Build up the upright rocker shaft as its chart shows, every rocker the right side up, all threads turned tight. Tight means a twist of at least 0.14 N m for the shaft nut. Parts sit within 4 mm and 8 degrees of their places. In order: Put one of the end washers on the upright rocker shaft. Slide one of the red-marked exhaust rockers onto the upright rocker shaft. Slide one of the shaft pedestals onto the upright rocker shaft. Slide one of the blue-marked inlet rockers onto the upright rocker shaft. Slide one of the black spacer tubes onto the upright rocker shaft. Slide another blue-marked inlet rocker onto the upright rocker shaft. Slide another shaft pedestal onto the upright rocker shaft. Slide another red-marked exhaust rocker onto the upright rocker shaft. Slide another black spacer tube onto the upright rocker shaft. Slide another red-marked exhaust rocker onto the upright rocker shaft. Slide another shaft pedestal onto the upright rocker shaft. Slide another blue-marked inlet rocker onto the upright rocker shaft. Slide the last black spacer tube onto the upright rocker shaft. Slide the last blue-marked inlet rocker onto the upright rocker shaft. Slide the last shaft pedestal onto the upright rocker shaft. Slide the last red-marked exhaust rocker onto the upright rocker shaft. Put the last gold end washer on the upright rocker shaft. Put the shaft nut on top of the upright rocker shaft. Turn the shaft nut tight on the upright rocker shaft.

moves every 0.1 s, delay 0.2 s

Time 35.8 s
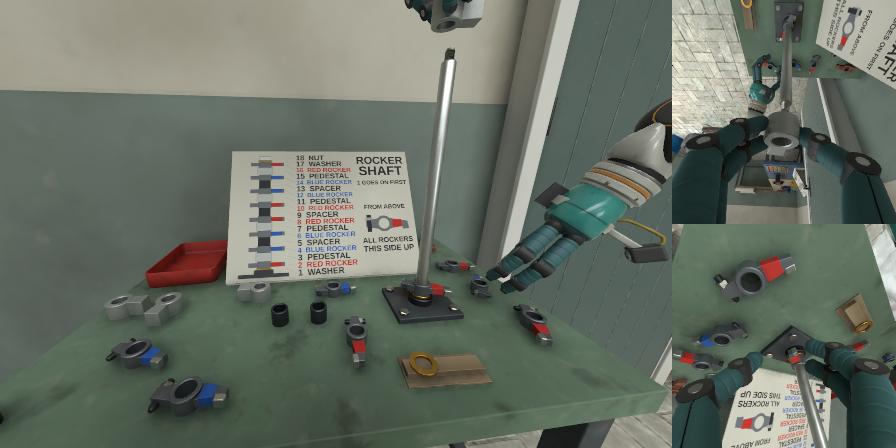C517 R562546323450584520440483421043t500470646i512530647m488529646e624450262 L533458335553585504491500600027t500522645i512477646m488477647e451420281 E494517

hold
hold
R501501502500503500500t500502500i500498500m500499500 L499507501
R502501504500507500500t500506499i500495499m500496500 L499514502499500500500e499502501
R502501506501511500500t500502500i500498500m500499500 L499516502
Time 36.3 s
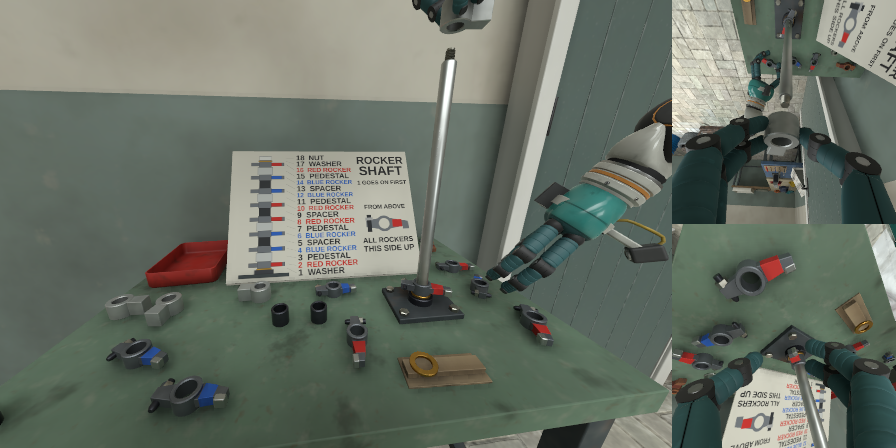C517 R562546323450584521440483422043t500470646i512530647m488529646e624450262 L534459335553585505491500600027t500522645i512477646m488477647e451420281 E494517

R503502507501514500500t500499500 L500515500
R502502508501515501500i500501500 L499515500
R502503508501516501500i500501500 L499515500
R501503508501516500500 L500515500
R501502508501516500500 L500515500
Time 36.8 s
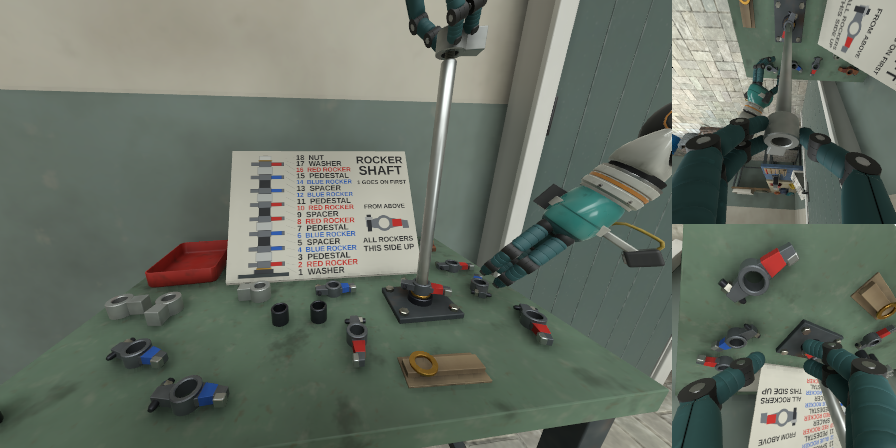C517 R563547327456583533423484438039t500471645i512527647m488528646e620445265 L534467335553585504490501600027t500522645i512477646m488477647e449421282 E494517

R503501508501515500500 L500514500
R504500509501515500500e463481518 L500512500
R503501508501514500500e482494510 L500515500
R503502507501513500500e494501505 L500519500
R503503507501513500500e499504503 L500524500
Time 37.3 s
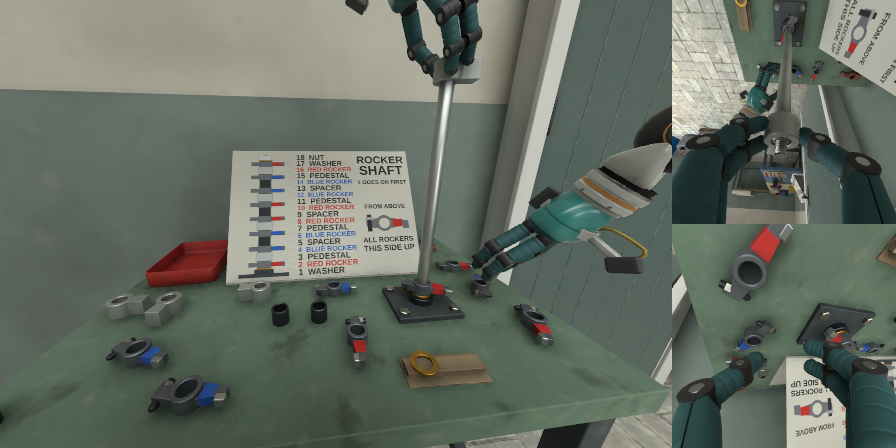C517 R565548332467583546408485463040t500471645i512528647m488528646e601433276 L534475335553585504490501600027t500522645i512477646m488477647e448424284 E494517

R503503508501515500500e500505503 L500535500
R502502508501516500500e499505504 L500544500
R502502508500516500500e499506505 L500549500
R503502509500517500500e499507505 L500551499
R503503509501517499500e499509506 L500553499
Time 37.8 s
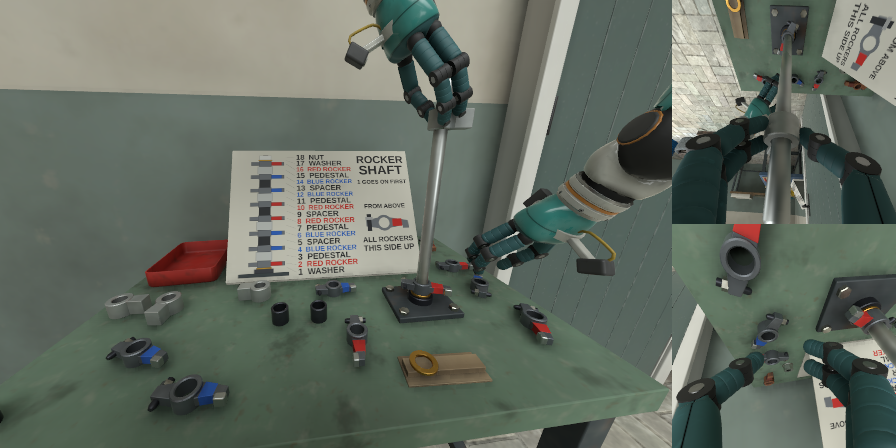C517 R567549336482582555402486488040t500471645i512528647m488528646e600435278 L534494335552585504490501600027t500522645i512477646m488477647e447431288 E494517

R503503508501516499500e499510506 L500553500
R503501508501515500500e500509505 L500551500
R502501507501513500500e500509505 L500552499t500488496i500510497m500512496
R501501506500510500500e500508504 L500551500t500489497i500509498m500510497
R501502504500507500500e500506503 L500549500t500487496i500510497m500512496
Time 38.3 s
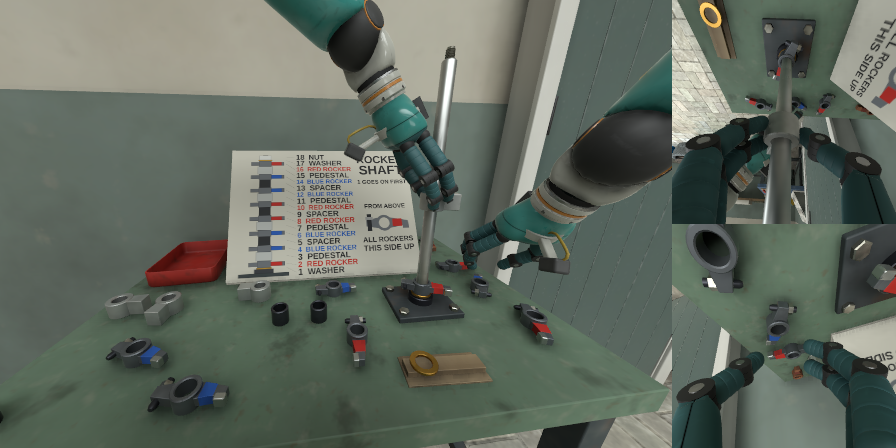C517 R569550341500581559402487518040t500471645i512528647m488528646e600440281 L534523335552585504491501600027t500522645i512477646m488477647e449445294 E494517

L500542499500500499500t500486495i500511497
L500532500t500484494i500512496m500513495
R500500500500500500500 L500522499m500513496
R500500500 L500514499
hold
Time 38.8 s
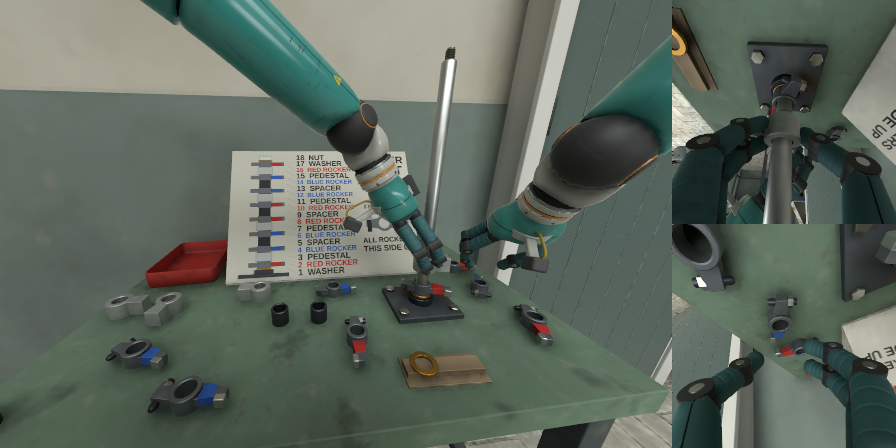C517 R569551342505581558404487526040t500471645i512528647m488528646e600442282 L534546335553585504491501600027t500522646i512478646m488478646e451459297 E494517

L500502500
hold
hold
R499509501e502509503 Lt500489497i500508498m500509498
R499517502500501500500e503518506 Lt500497499i500502499m500503499
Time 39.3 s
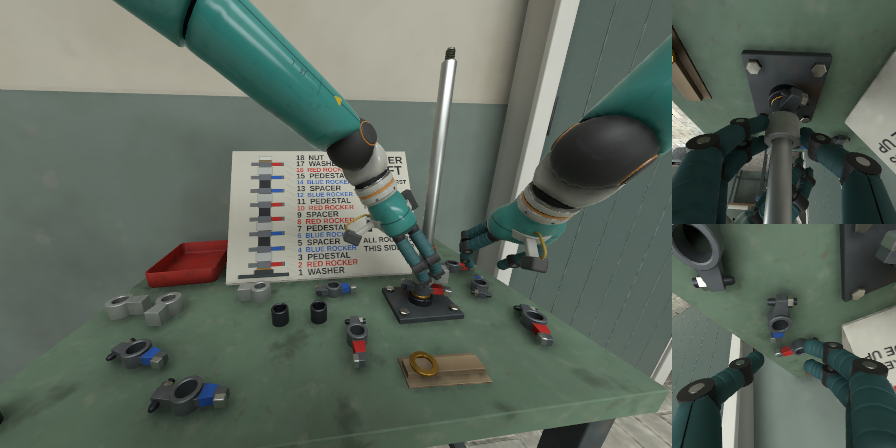C517 R570551342505581558404487526040t500471645i512528647m488528646e600442282 L534549335553585504490501600027t500522646i512478646m488478646e451460297 E494517

R500519502e503520506 Lt500501500i500499500m500499500
R500516501e503516504 L499499500t500502500i500498500m500498500
R500514500e503515503 L491492499t500503500i500497500m500497500
R500511500e503513502 L480485499t500505500i500496500m500496500
R500506500 L467483498t500508499i500494500m500494499
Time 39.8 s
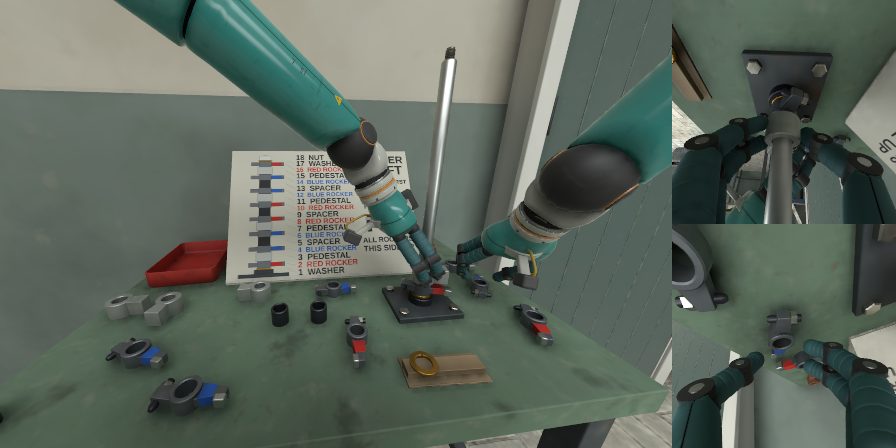C517 R569559343506581558405487527040t500471645i512528647m488528646e601451285 L533548335553585504491501600032t500525646i512476646m488476647e450459297 E494517

L459485497t500506499
L457485498m500496500
L460486498
L468489498
L477492498
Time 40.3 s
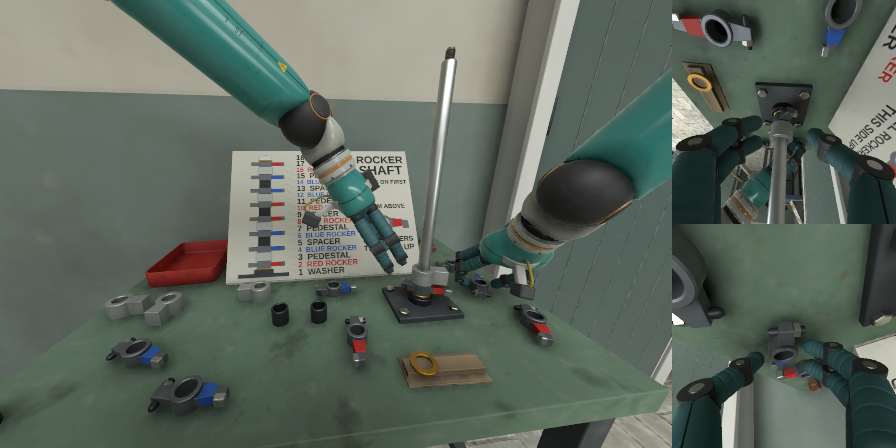C517 R569561343506581558405487527040t500471645i512528647m488528646e602452285 L514539334553585504490501600046t500533645i512470646m488469646e431449295 E494517

L488496499
L496499500
hold
hold
Rt500508500i500494502
